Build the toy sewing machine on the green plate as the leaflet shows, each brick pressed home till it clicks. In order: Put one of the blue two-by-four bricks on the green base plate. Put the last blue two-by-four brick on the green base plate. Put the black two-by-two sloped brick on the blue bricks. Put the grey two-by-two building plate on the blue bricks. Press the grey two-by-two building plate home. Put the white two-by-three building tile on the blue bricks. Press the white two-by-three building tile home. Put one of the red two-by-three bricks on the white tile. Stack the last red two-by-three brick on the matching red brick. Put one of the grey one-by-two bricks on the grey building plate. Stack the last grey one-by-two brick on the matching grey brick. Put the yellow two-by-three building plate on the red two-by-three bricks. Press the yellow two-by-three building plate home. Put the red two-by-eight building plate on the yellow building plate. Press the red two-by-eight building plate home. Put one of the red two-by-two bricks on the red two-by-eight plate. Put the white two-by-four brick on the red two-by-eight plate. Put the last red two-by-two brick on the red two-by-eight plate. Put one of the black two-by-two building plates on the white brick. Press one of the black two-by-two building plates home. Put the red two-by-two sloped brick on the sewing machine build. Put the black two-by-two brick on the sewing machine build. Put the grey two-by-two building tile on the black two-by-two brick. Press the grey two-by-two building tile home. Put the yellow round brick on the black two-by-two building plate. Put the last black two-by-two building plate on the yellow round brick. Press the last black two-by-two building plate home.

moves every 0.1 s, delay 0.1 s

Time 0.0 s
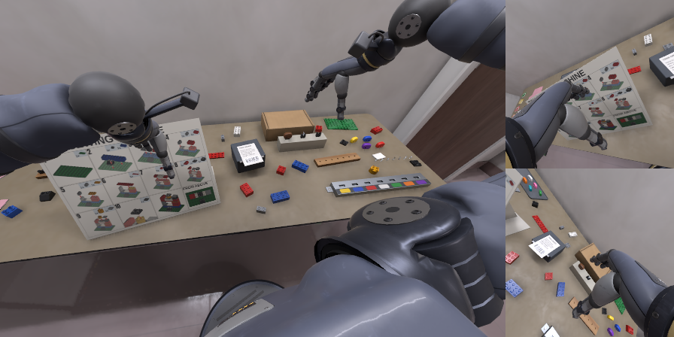C549 R552556358500600500449500586096t515488623i521606624m504606625r487607622l472604602e619513279 L446571322500600500551500414096t515512623i521394624m504394625r487393622l472396602e390531258 E468549

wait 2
Li501500500r500511501l500502501
Li502500500m501500500r500542494l502524507
Li502500500m502500500r502563467l506554496
Lr503549448l507560468
Lr502521458l505536455
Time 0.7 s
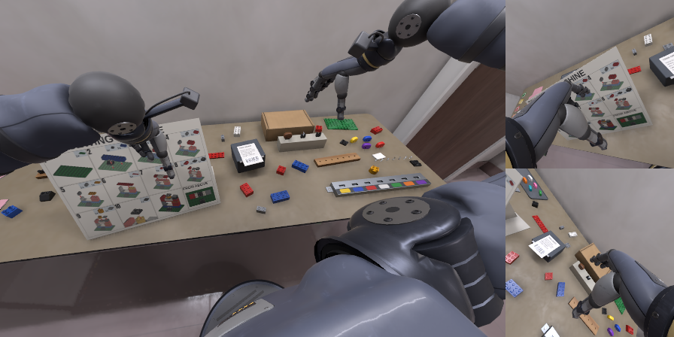C549 R552556358500600500449500586096t515488623i521606624m504606625r487607622l472604602e619513279 L446571322500600500551500414096t515512623i523394624m505394625r489452601l476440605e390531258 E468549

Ll501510466
hold
Lr500500498l500498495
Lr500500498l500499497 B500500498
Lr500500498l501500498 B499500493
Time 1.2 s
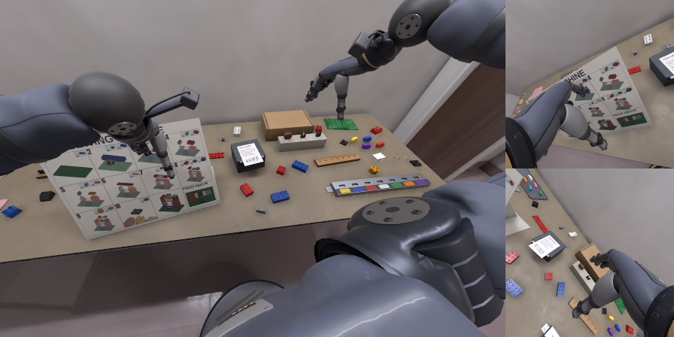C549 R552556358500600500449500586096t515488623i521606624m504606625r487607622l472604602e619513279 L446571322500600500551500414096t515512623i523394624m506394625r490461569l478461561e390531258 E468549

Lr500500498 B498500486
B496500478
Lr500499499 B495500471
R502500499 Lr500499499 B494500464
L501500500 B494500458
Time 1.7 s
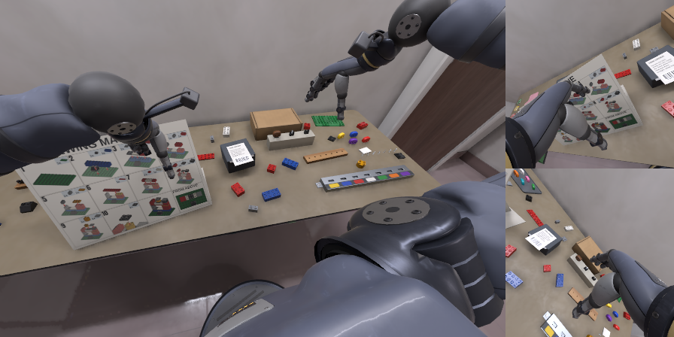C549 R552556358500600500449500586096t515488623i521606624m504606625r487607622l472604602e618513280 L446571322500600500551500414096t515512623i523394624m506394625r490460567l479461560e389531257 E468549

B493500452
B492500447
B490501442
R501499499 L501499499 B489501437
B489501432
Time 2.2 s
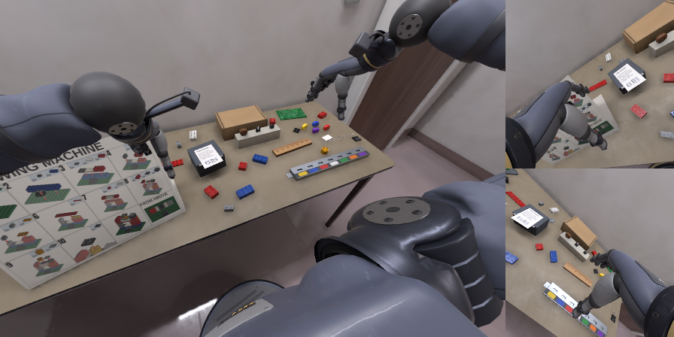C549 R552556358500600500449500586096t515488623i521606624m504606625r487607622l472604602e617513282 L446571322500600500551500414096t515512623i523394624m506394625r490460567l479461560e389531256 E468549

L501499500 B489501429
B488501425
B488501423
B487501420
B487501418
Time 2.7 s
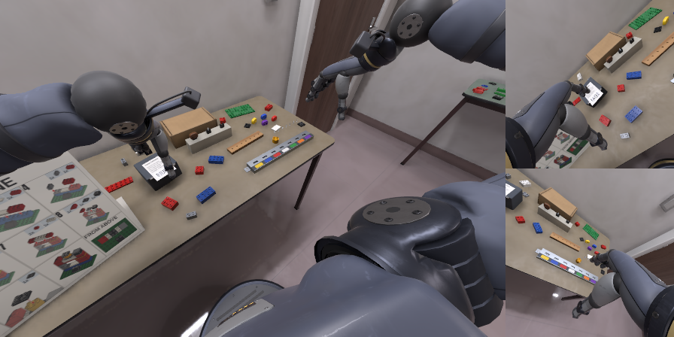C549 R552556358500600500449500586096t515488623i521606624m504606625r487607622l472604602e617513282 L446571322500600500551500414096t515512623i523394624m506394625r490460567l479461560e389531255 E468549

B487501417
B487501417
R500500499 B487501417
B487501418
B487501419
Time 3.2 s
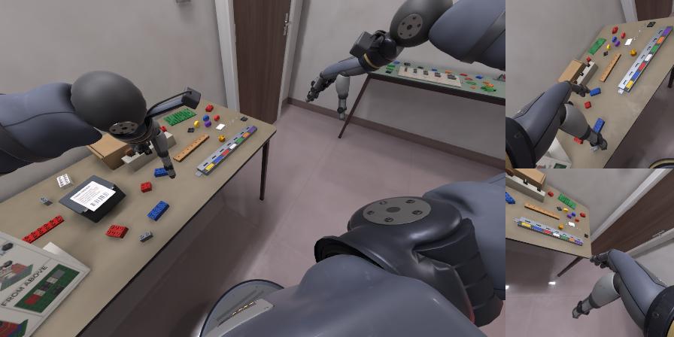C549 R553556358500600500449500586096t515488623i521606624m504606625r487607622l472604602e616513282 L446571322500600500551500414096t515512623i523394624m506394625r490460567l479461560e389531255 E468549

B487501421
B488501424
B488501427
B489501431
B490501435
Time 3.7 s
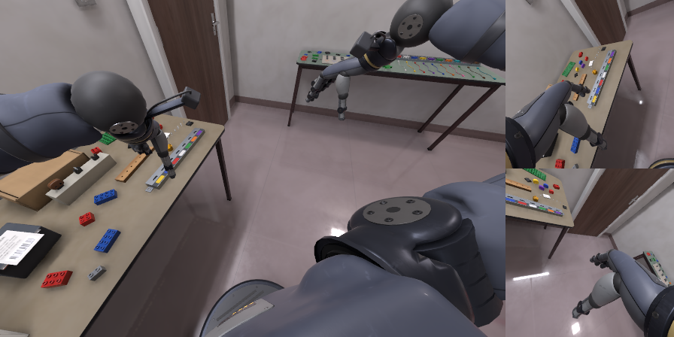C549 R553556358500600500449500586096t515488623i521606624m504606625r487607622l472604602e617513281 L446571322500600500551500414096t515512623i523394624m506394625r490460567l479461560e389531256 E468549

R499499500 B490501440
B491501445
R499500500 L499500499 B492501450
B493501456
B494501462
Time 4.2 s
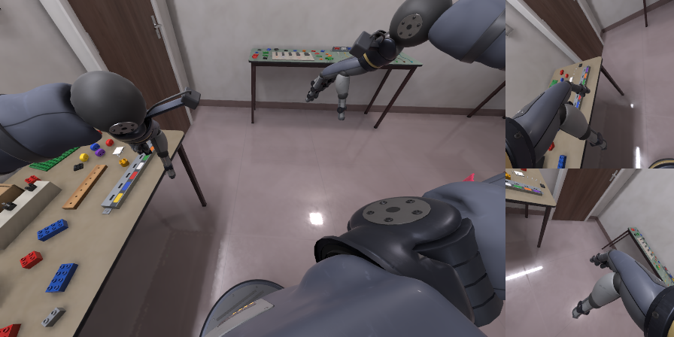C549 R552556358500600500449500586096t515488623i521606624m504606625r487607622l472604602e619513278 L446571322500600500551500414096t515512623i523394624m506394625r490460567l479461560e390531258 E468549

B495501469
B496501476
L499500500 B497501483
R498500500 L498500499 B499500489
hold
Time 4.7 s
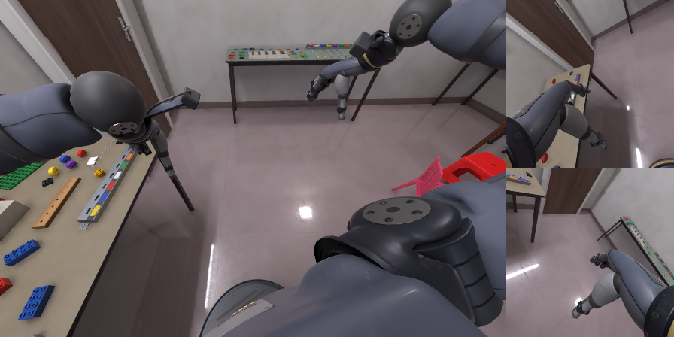C549 R552556358500600500449500586096t515488623i521606624m504606625r487607622l472604602e619513278 L446571322500600500551500414096t515512623i523394624m506394625r490460567l479461560e390531258 E468549

hold
hold
R500499500
hold
hold
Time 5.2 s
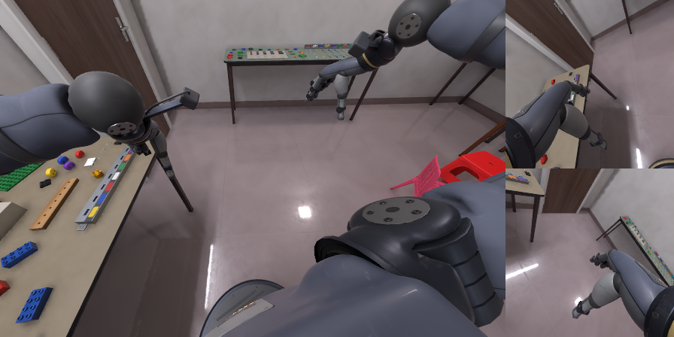C549 R552556358500600500449500586096t515488623i521606624m504606625r487607622l472604602e619513279 L446571322500600500551500414096t515512623i523394624m506394625r490460566l479461560e390531258 E468549

hold
E508500
E528499
E558498
E590496
E618495
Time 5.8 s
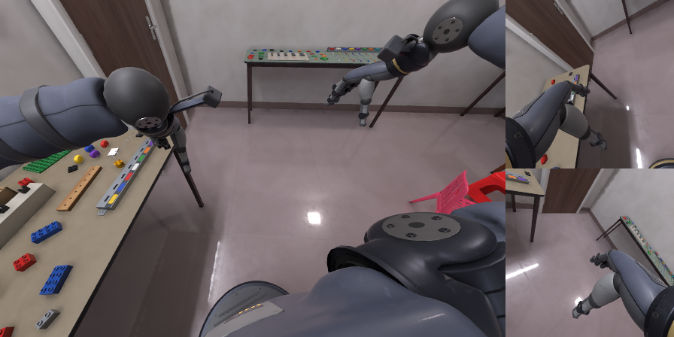C548 R571556349500600500462500592096t515488623i521606624m504606625r487607622l472604602e625513261 L460571329500600500538500407096t515512623i523394624m506394625r490460566l479461560e396531274 E477548

E639495
E651495
E652494
E644494
E626495
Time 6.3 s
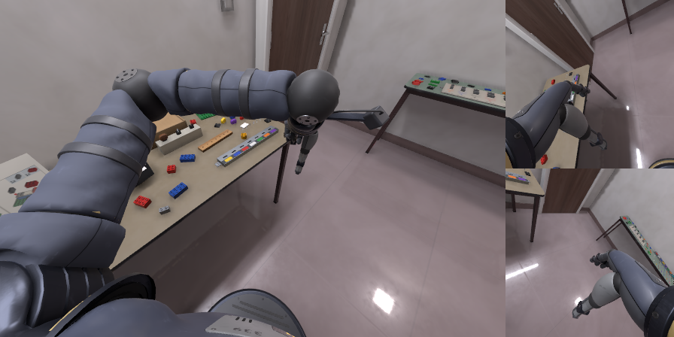C547 R635557266500600500536500593096t515488623i521606624m504606625r487607622l472604602e613514164 L542572328500600500463500407096t515512623i523394624m506394625r490460567l479461560e457532333 E521547

E599496
E566498
hold
hold
hold
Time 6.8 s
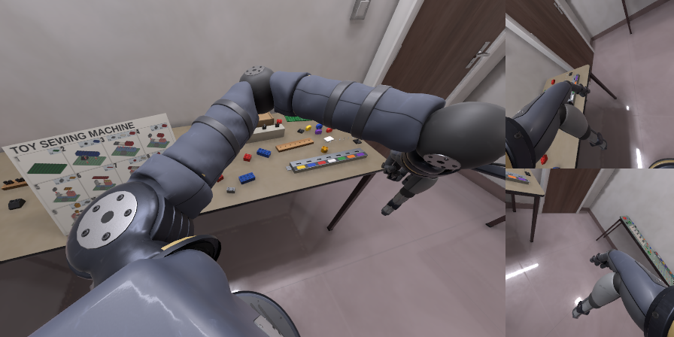C546 R639557206500600500572500569096t515488623i521606624m504606625r487607622l472604602e577514123 L580572301500600500428500431096t515512623i523394624m506394625r490460567l479461560e505532341 E545546

hold
hold
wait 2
L487506509500495500500t500492501i500511501m500508500
L474512519500490500500t500488501i500515501m500512500
L465516526500486500500t500487501i501513500m500512500
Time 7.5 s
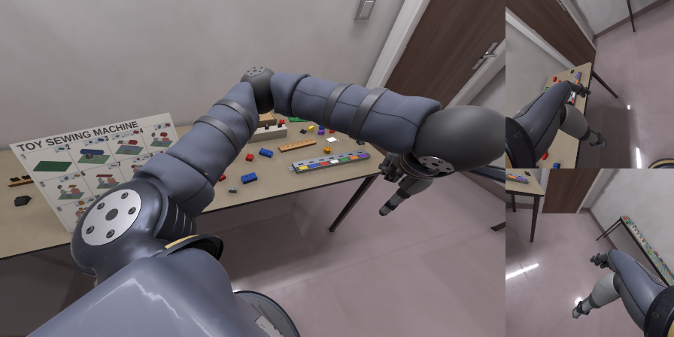C546 R639557203500600500573500568096t515488623i521606624m504606625r487607622l472604602e575514122 L577574302500600500430500428092t515507624i523402626m506399625r490460566l479461560e505533342 E546546

L462517529500484500500t500488500i501511500m500512500e469507515
L461518530500484500500t500487500i500512500m500512500e463495513
L460518530500484500500t500488500i500510500m500512500e462496511
L460518530500483501500t500495500i500505500m500505500e463506511
L460519530500483501500t500497500i500502500m500505500e463512510
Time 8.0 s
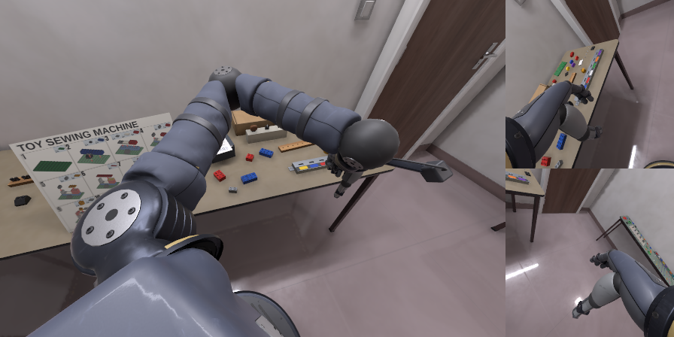C546 R639557203500600500573500568096t515488623i521606624m504606625r487607622l472604602e575514122 L557584318501600500455500411053t515488624i524421625m506418625r490460566l479461560e487535350 E546546

L460519530500484501500t500497500i500501500e462511507
L460518529500484500500t500493499i500504499m500504499r500500499l500499499
L460518529500484500500t500498500i500501500m500501500l500499500
L460518530500483501500t500493499i500503500m500504499l500500499
L460518530500483501500t500502500i500498500m501500500l500500501
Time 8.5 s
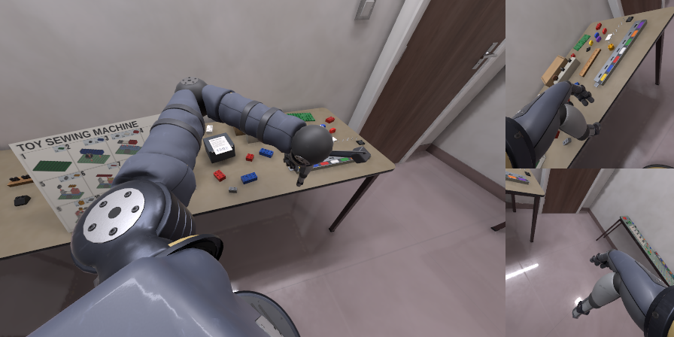C546 R639557203500600500573500568096t515488623i521606624m504606625r487607622l472604602e575514122 L535594335500600500484500401045t515483624i524424625m506422625r490460566l479461559e465541354 E546546

L460519530501484500500e458510495
L460519530501484500500m500498501e460507492
L460518530500484500500e461507490
L461518530500483500500
L461518529500484501500
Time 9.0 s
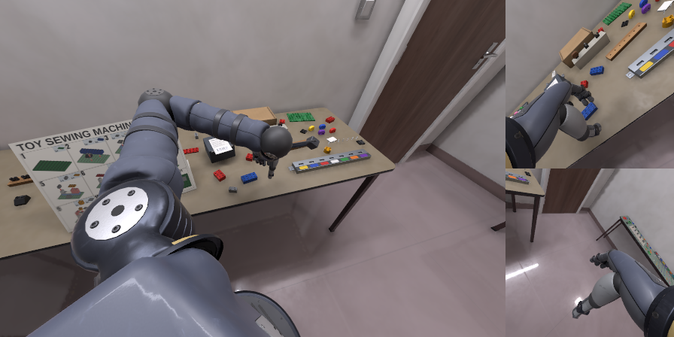C546 R639557203500600500573500568096t515488623i521606624m504606625r487607622l472604602e575515121 L513604352501600500516500401047t515484624i524422625m506422625r490460566l479461560e442547350 E546546

L464519526500485501500
L470519522500487500500
L481518515501491500500
L491516507501495500500
L497510502
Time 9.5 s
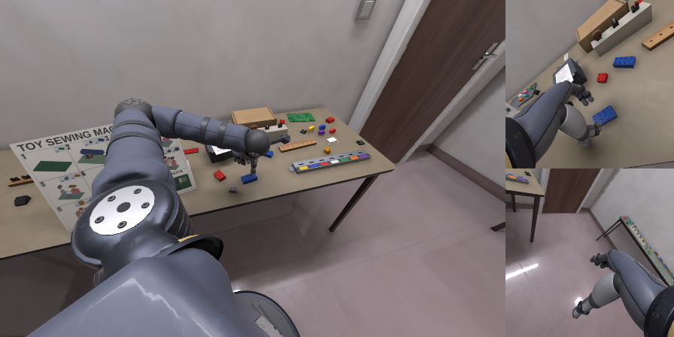C546 R639557203500600500573500568096t515488623i521606624m504606625r487607622l472604602e575514121 L498615363500600500538500407047t515484624i524422625m506422626r490460566l479461560e429550345 E546546

hold
hold
hold
hold
L501510500
L501520501
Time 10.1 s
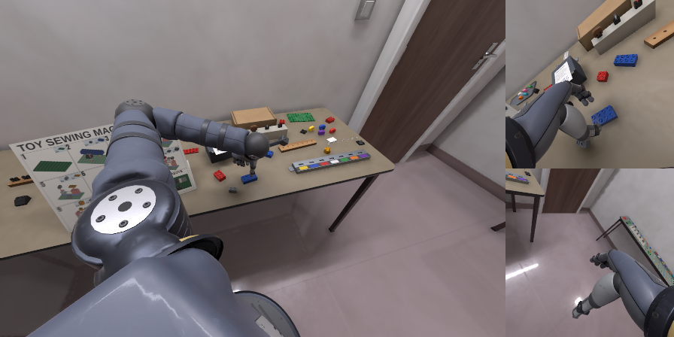C546 R639557203500600500573500568096t515488623i521606624m504606625r487607622l472604602e575514121 L498616364500600500539500408047t515484624i524422625m506422626r490460566l479461560e428551345 E546546

L500523501
L500520500
L501515500
L500511500
L500506500e504497502
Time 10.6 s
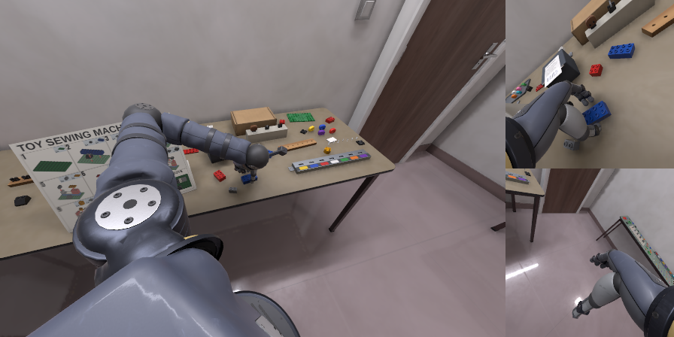C546 R639557203500600500573500568096t515488623i521606624m504606625r487607622l472604602e575514121 L498626364500600500539500408047t515484624i524422625m506422626r490460566l479461560e431554346 E546546

Le502497501
hold
Lt500496501i500504501m500505500
Lt500495501
Lt500495500i500505500m500505500
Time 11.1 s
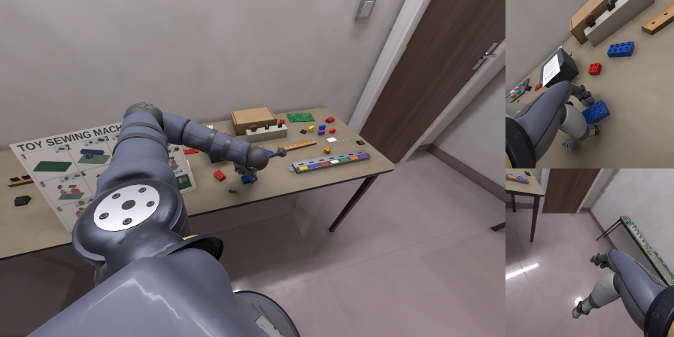C546 R639557203500600500573500568096t515488623i521606624m504606625r487607622l472604602e575514121 L498628364500600500539500408043t515482625i524424626m506425626r490460566l479461560e432554347 E546546

Lt500495500i500506500m500505500
Lt500495500i500506500m500505500
Lt500496500i500506500m500505500
Lt500495500i500506500m500505500
Lt500498499i500502499m500501499
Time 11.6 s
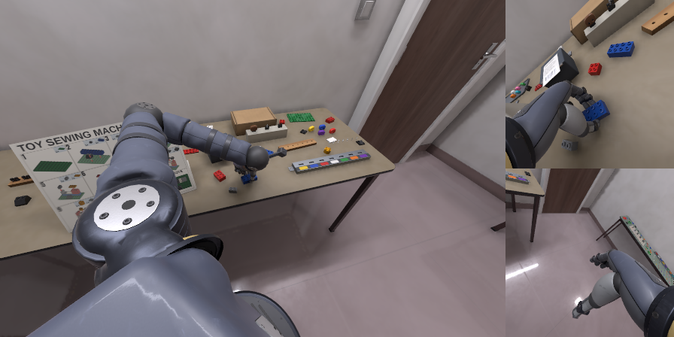C546 R639557203500600500573500568096t515488623i521606624m504606625r487607622l472604602e575514121 L498628364500600500539500408030t515476625i524431626m506431626r490460566l479461560e432554347 E546546

Lt500490498i499504499m500503499l500500499
Lt501483495i499507498m500507497r500500497l500500497
Lt502478494i499510497m500510496l501500497
Lt502480494r500500497
Li498511497r500500497l501499498
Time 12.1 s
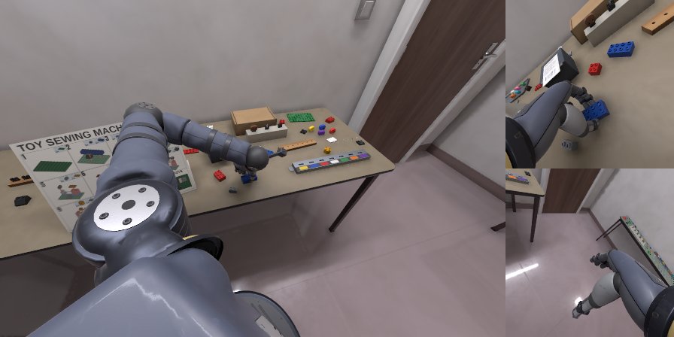C546 R639557203500600500573500568096t515488623i521606624m504606625r487607622l472604602e575514121 L498628364500600500539500408027t515474624i524433625m506433625r490460563l479461557e432554346 E546546

Lt502480494l501500498
Lr500500497l500500498
L500498500r500500497l500500498
L500487500
L502474498r500499498l500499498
L509466493
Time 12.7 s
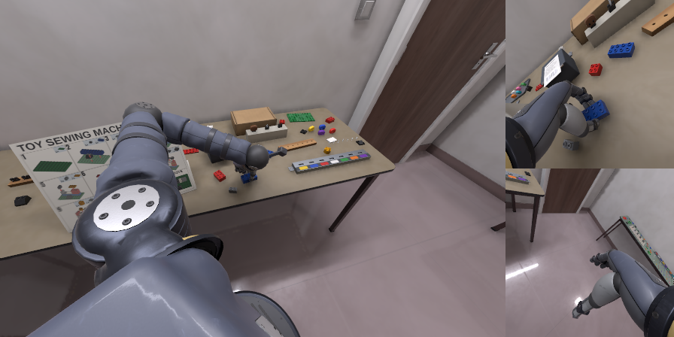C546 R639557203500600500573500568096t515488623i521606624m504606625r487607622l472604602e575514121 L498626364500600500539500408026t515474624i523433625m507433625r490460559l479460554e431553346 E546546

L519465487
L528472481r500499499l500499498
L534479477e539493515
L536485475e545494514
Re500501500 L537488475r499499499e548490511
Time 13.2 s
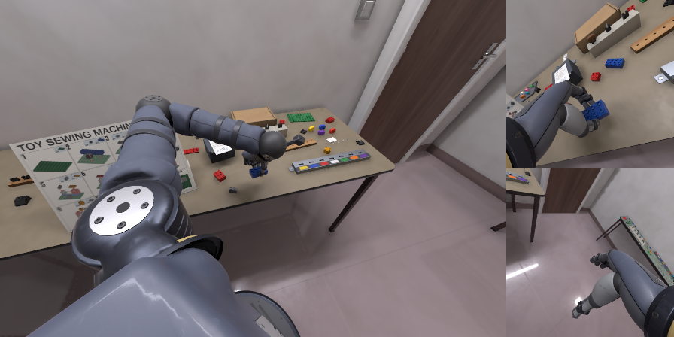C546 R639557203500600500573500568096t515488623i521606624m504606625r487607622l472604602e575514121 L507611357500600500539500408026t515474624i523433625m507433625r490459557l478459551e442550350 E546546

L536491475e549483508
L534492477e550474503
L529493480e541474500
L522494485e530480498
L511497492e516489498
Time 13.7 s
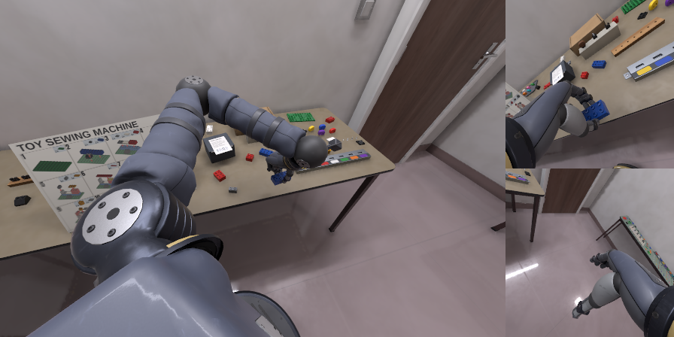C546 R639557203500600500573500568096t515488623i521606624m504606625r487607622l472604602e575514121 L528604343500600501539501408026t515474624i523433625m507433625r490458556l478458551e467539353 E546546

L503499497499500500500e506498499
Le500501500
hold
hold
L500500500
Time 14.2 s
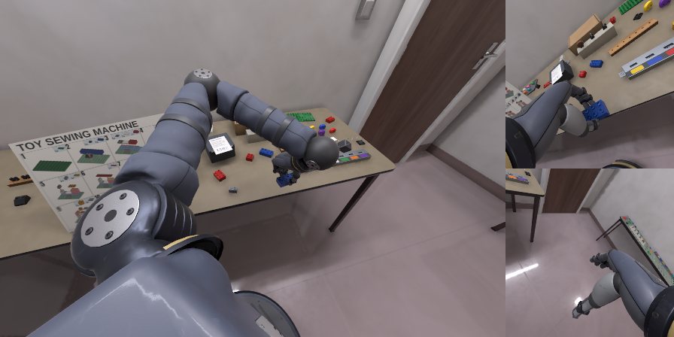C546 R639557203500600500573500568096t515488623i521606624m504606625r487607622l472604602e575514121 L531603340500600500539500408026t515474624i523433625m507433625r490458556l478458551e472537353 E546546

B503500499
B509500496
B516500493
B523500491
B530500488
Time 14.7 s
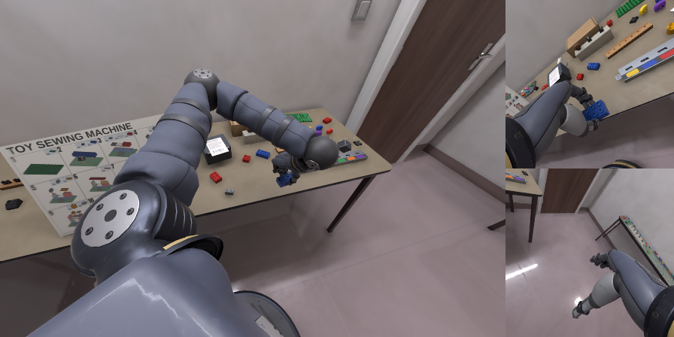C546 R639557203500600500573500568096t515488623i521606624m504606625r487607622l472604602e576514122 L531603341500600500539500408026t515474624i523433625m507433625r490458556l478458551e472537353 E546546

B535499485
B541499483
B546499483
B551499482
B556499479
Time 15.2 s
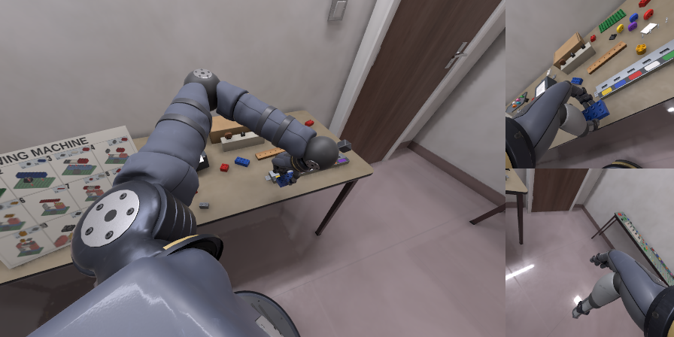C546 R639557203500600500573500568096t515488623i521606624m504606625r487607622l472604602e574514120 L531603341500600500539500408026t515474624i523433625m507433625r490458556l478458551e469537351 E546546

L501500500 B560499478
R501500500 B563499476
B566498474
B569498473
L501500500t503480494i499511497r500499500 B570498474
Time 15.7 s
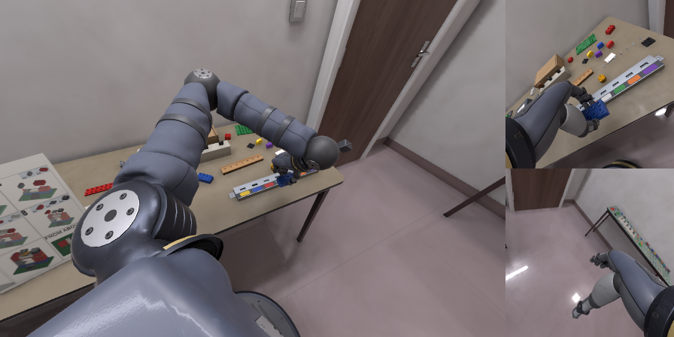C546 R639557203500600500573500568096t515488623i521606624m504606625r487607622l472604602e574514120 L531603340500600500539500408026t515474624i523433625m507433625r490458556l478458551e468537350 E546546

B571498474
B572498473
B572498473
B571498473
L500500500 B570498474
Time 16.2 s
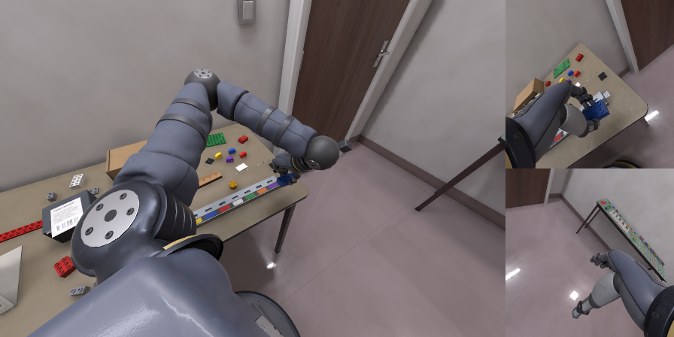C546 R639557203500600500573500568096t515488623i521606624m504606625r487607622l472604602e573514120 L531604340500600500539500408026t516474624i524433625m507433625r490457556l478458551e468537350 E546546

B568498475
B566498476
B563499477
B559499479
B554499479
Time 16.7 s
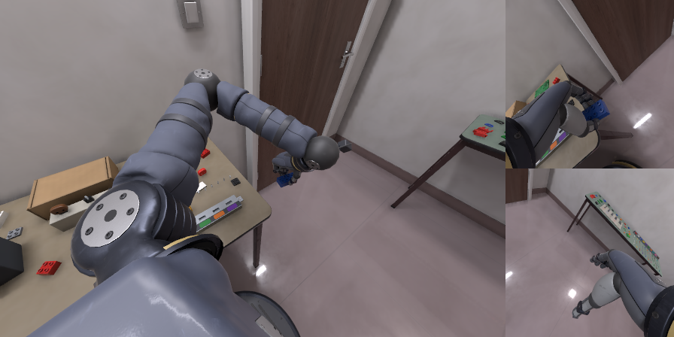C546 R639557203500600500573500568096t515488623i521606624m504606625r487607622l472604602e573514120 L531604340500600500539500408026t516474624i524433625m507433625r490457556l478458551e468537350 E546546

B550499480
B545499483
B539499485
R499500500 B533499488
L498499499 B527499491
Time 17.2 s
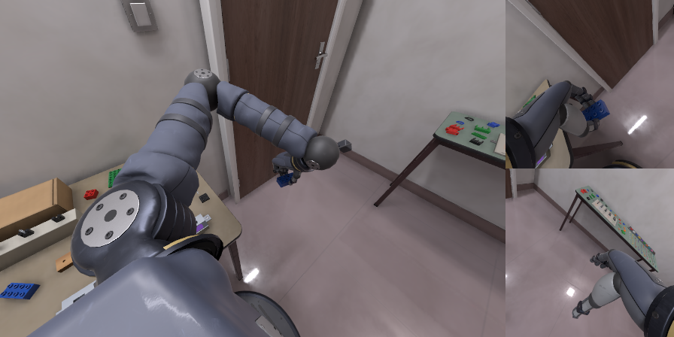C546 R639557203500600500573500568096t515488623i521606624m504606625r487607622l472604602e574514120 L531604340500600500539500408026t516474624i524433625m507433625r490457556l478458551e469537351 E546546

B521500493
B515500495
B508500496
B502500499
B500500506
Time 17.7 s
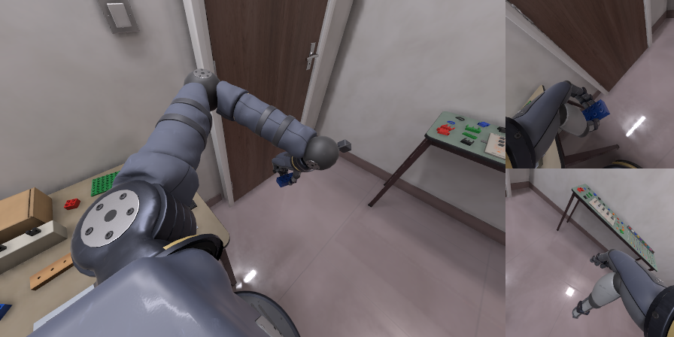C546 R639557203500600500573500568096t515488623i521606624m504606625r487607622l472604602e575514121 L530604340500600500539500408026t516474624i524433625m507433625r490457556l478458551e471537352 E546546

B500500516
B500500527
L500501502 B500500537
R500499502 L499500501 B500500546
R499499501 B500500554
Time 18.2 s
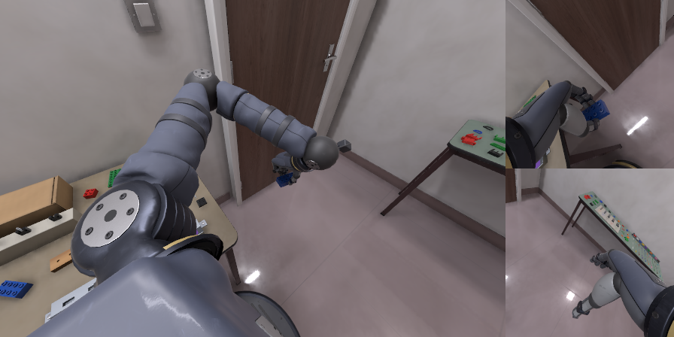C546 R639557203500600500573500568096t515488623i521606624m504606625r487607622l472604602e573514120 L530604341500600500539500408026t516474624i524433625m507433625r490457556l478458551e474537353 E546546

L499500500 B500500560
R500500501 B500500566
B500500571
L499500500 B500500575
B500500578
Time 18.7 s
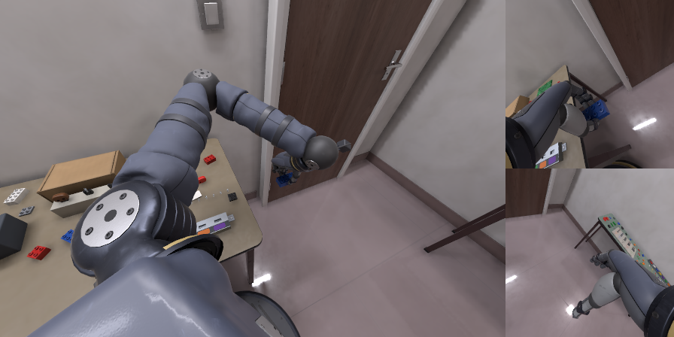C546 R639557204500600500573500568096t515488623i521606624m504606625r487607622l472604602e573514119 L530604341500600500539500408026t516474624i524433625m507433625r490457556l478458551e475537353 E546546

B500500580
B500500580
B500500579
B500500577
B500500574
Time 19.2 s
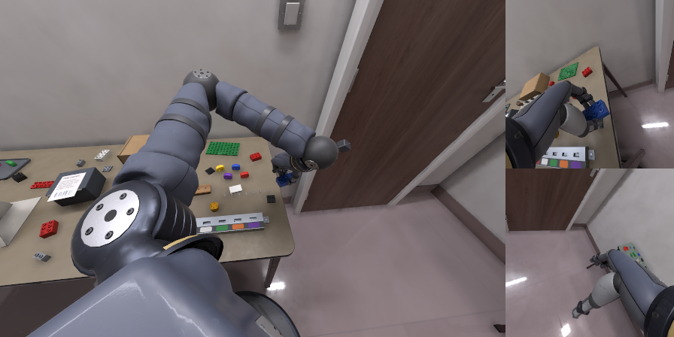C546 R639557204500600500573500568096t515488623i521606624m504606625r487607622l472604602e576514122 L530604341500600500539500408026t516474624i524433625m507433625r490457556l478458551e471537353 E546546

B500500570
B500500564
B501500557
B501499549
R500500499 B500499542
